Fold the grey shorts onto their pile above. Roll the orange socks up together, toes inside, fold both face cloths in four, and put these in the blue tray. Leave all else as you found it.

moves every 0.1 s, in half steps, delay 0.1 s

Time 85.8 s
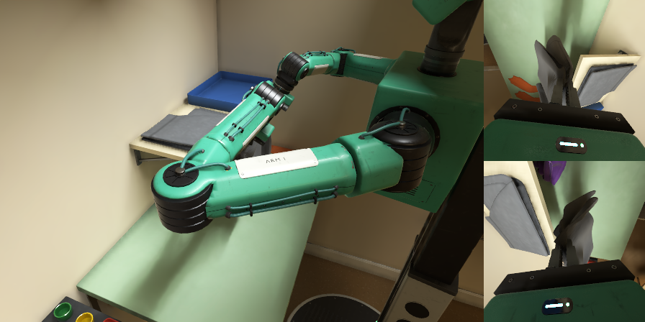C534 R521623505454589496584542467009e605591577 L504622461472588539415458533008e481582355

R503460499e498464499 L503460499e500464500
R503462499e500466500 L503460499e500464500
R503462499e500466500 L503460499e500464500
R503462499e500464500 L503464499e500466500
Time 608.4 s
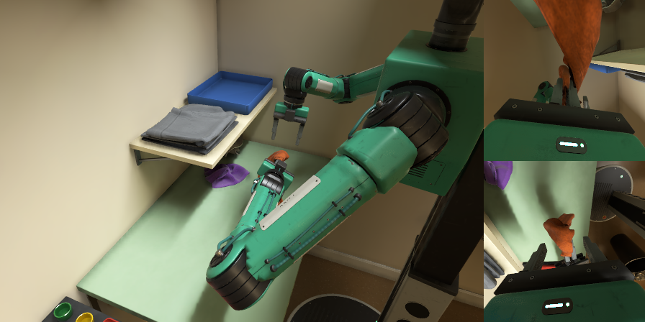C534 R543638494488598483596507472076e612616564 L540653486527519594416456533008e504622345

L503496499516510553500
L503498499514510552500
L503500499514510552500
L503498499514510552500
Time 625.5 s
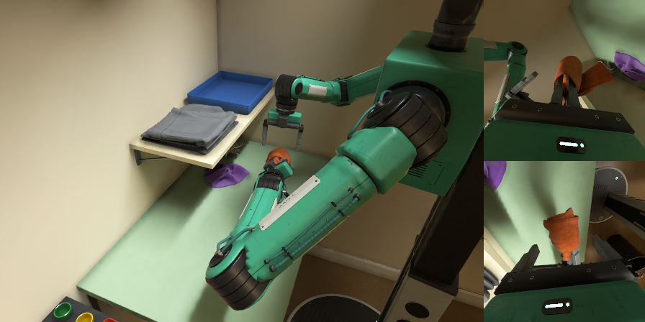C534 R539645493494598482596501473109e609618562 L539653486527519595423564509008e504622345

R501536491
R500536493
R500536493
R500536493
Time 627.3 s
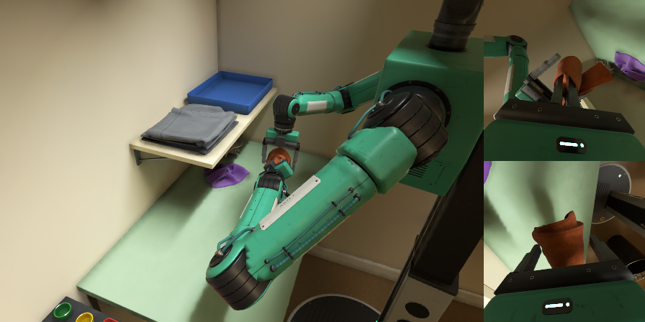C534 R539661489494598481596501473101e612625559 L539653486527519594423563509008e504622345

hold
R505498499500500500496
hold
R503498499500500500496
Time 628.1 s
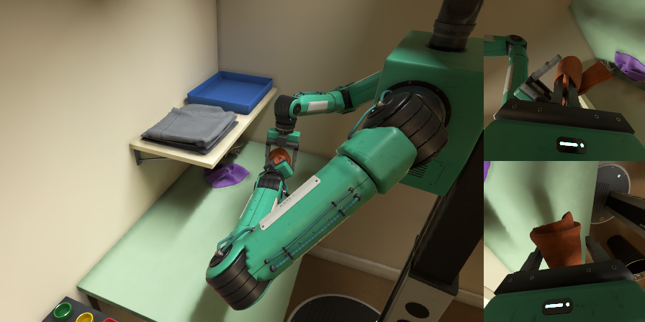C534 R540661489494598481596500473085e613625559 L539653485527519594423563509008e504622345

hold
R503500499500500500496
hold
R503498499502500501496
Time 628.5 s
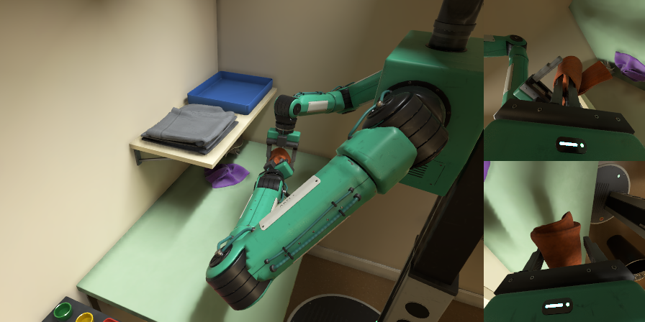C534 R540661489495598481596500473077e613625559 L539653485527519594423563509008e504622345

hold
R503498499500500500496
hold
R502500501500500500496
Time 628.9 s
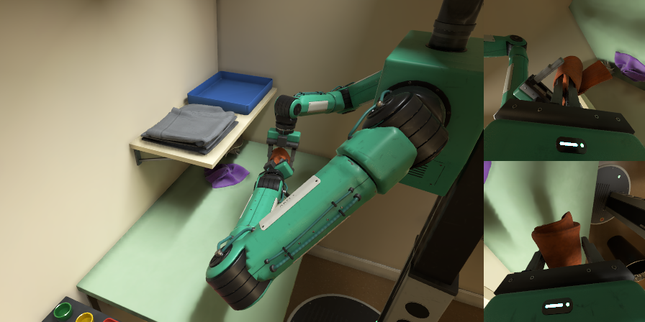C534 R540661489494598482596501473069e613625559 L540653485527519594423563509008e504622345

hold
R503498499500500500496
hold
R501498498500500500496
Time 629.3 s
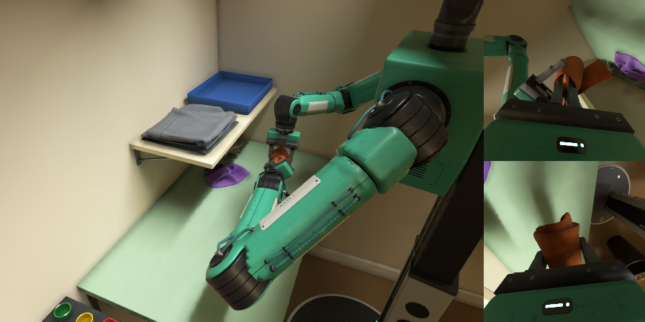C534 R540661489495598482596500473061e613625559 L540653485527519594423564509008e504622345

hold
R503498499500500500496
hold
R503498499500500500496
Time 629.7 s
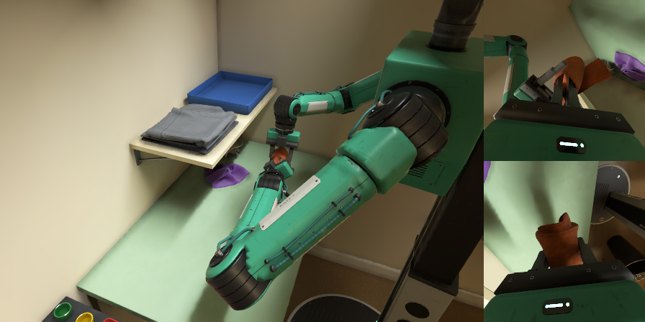C534 R540661489495598482596500473053e612625559 L539653485527519594423564509008e504622345

hold
R503498499500500500496
hold
R503498499500500500496
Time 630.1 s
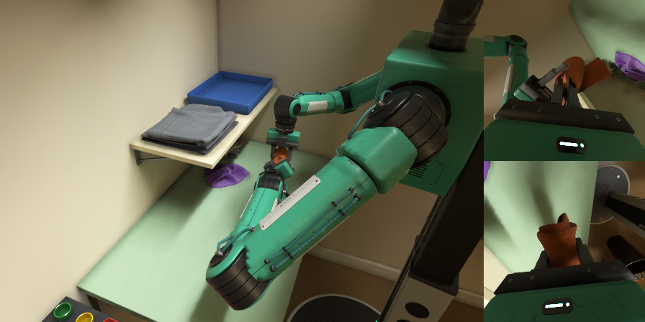C534 R540661489495598482596500473045e612625559 L540653485527519594423563509008e504622345

hold
R503498499499500502496
hold
R503500499500500500496
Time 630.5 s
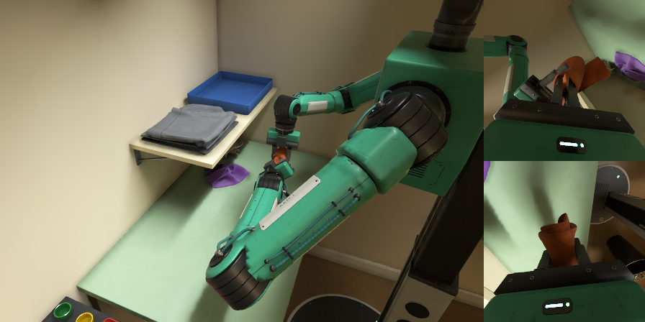C534 R540661489495598481596500473038e613625559 L540653485527519594423563509008e504622345

hold
R503498499500500500496
hold
R503498499500500500496
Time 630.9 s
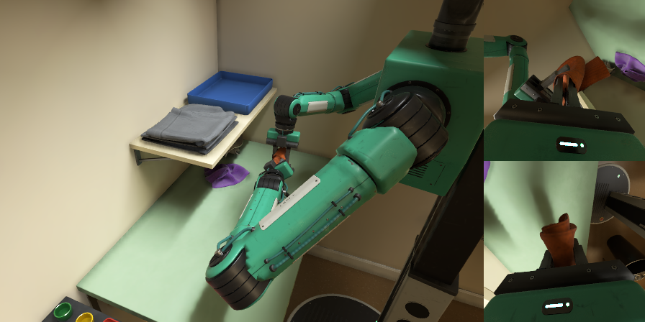C534 R540661489495598481596500473032e613625559 L540653485527519594423563509008e504621345

hold
R504498498502500501496
hold
R504498498500500500496
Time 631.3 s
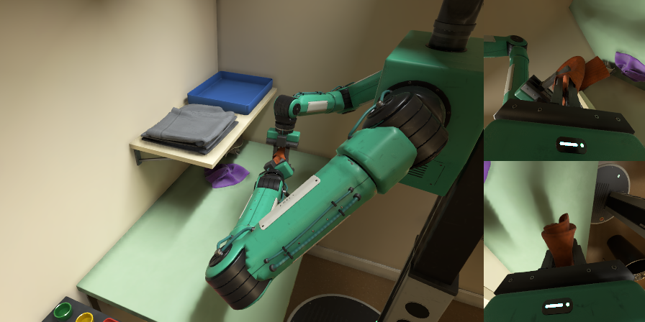C534 R540661489494598482596500473028e612625559 L540653485527519594423563510008e504621345

hold
R503498499500498500496
hold
hold
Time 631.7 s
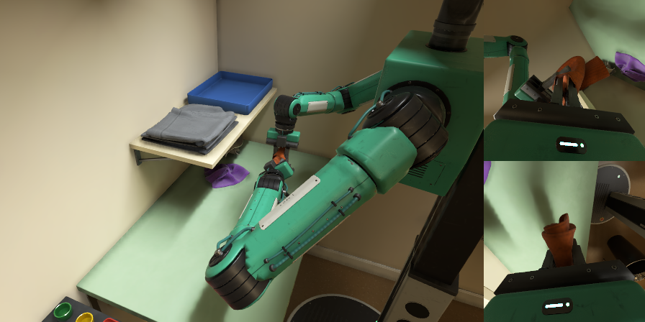C534 R540661489495598482596500473026e612625559 L540653485527519594423563510008e504621345

R504498498499500502506
hold
R504498498500500500500
hold
hold
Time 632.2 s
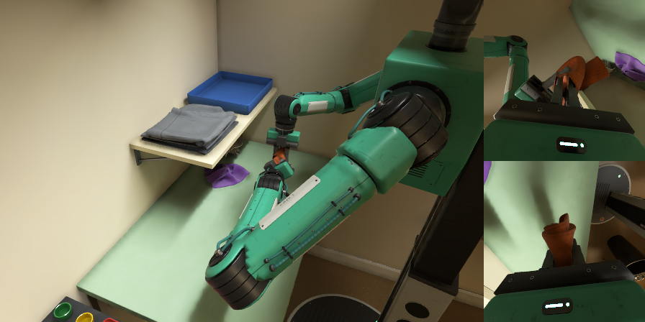C534 R540661489494598482596501473025e613625559 L540653485527519594423563510008e504621345

hold
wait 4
L502500501498496492505
L502500501494494483500
L502500501492494474500
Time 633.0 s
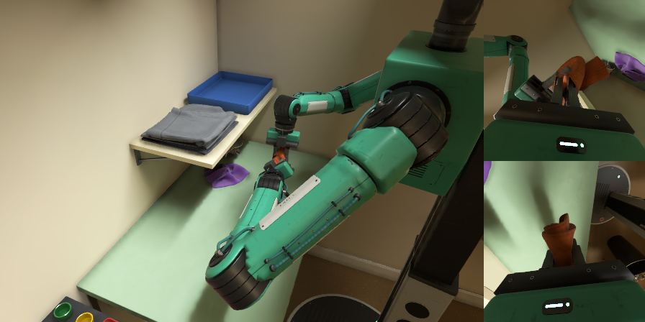C534 R540661489495598482596500473025e612625559 L540653485527519595425565509008e505622345

R504498498 L502500501492494470500
L502500501493494473500
L502500501492494477500
R504496498499500502506 L502500501495496485500
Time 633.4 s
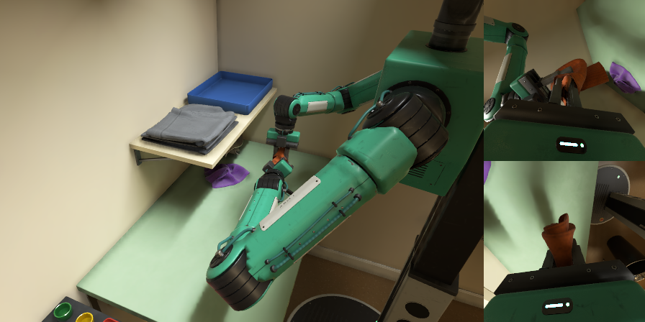C534 R540661489495598482596500473025e612625559 L540653485527519595438579502012e505622345

hold
hold
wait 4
R504496500
R505498503
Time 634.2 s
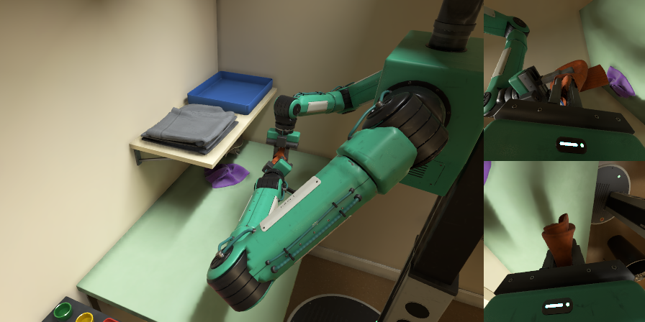C534 R540661490495598482596500473024e613625559 L540653485527519595443582500013e505622345

R507498508500500500506
R507500511
R508500514500498500506
R508500514 L501500498
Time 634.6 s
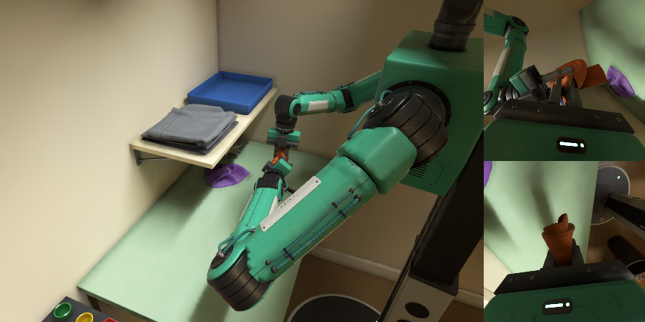C534 R540661491495598482596500473022e614624559 L540653486527519595443582500013e505622345

R507500516500500500506
R505502515
R506500510500500500506
R503500506
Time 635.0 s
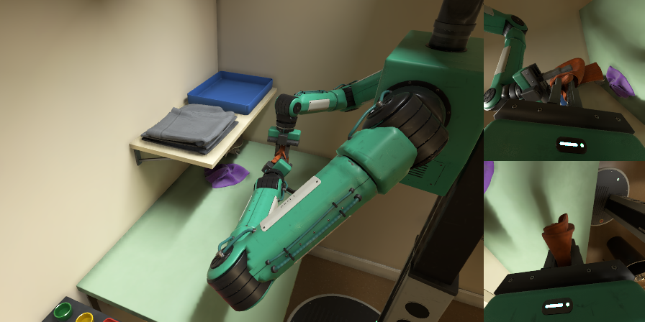C534 R541662495495598482596500473020e616624561 L539653486527519595443582499013e505622345

R503498502
hold
R503498499
hold
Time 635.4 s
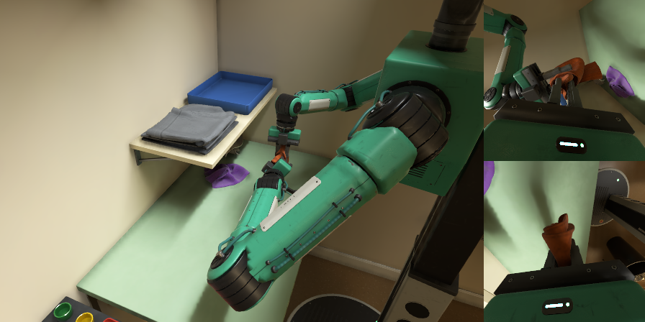C534 R542662495495598482596500473020e617623561 L539653486526519595443582499013e505622345

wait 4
R502498504
R505500507
R506500513
R507502516
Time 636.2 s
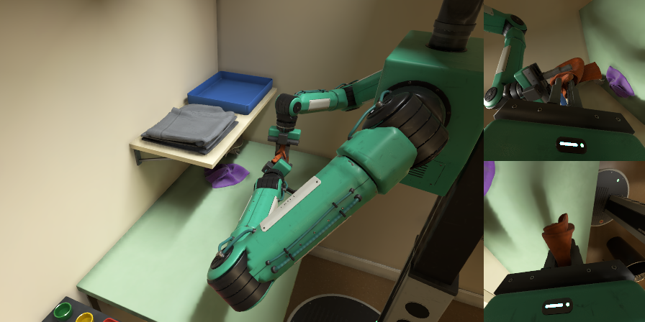C534 R542662496495598482596500473020e618623562 L539653486526519595443582499013e505622345

R507502516
R507502516
R507500516
R506502517
